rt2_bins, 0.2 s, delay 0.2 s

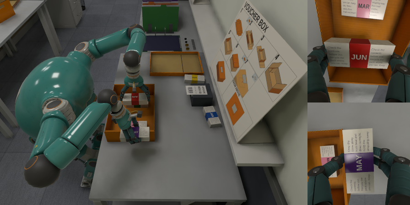R 428 -277 133, 39 1 -92, 1 -100 -1, 48, tips 0 -33 145, 12 33 146, -12 33 146. L 405 -55 130, -1 0 -100, -100 -7 1, 120, tips 0 70 146, 12 -67 147, -12 -66 147. Base. Camera 517 -806 871, -2 70 -72, 100 1 -1

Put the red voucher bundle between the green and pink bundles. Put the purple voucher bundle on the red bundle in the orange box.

0 128 128 128 128 128 129 186 128 128 128 128 128 128 128 128 128 128 128 128 128 128 128 42 128 128 128 128 128 128 128 128 128 128 128 128
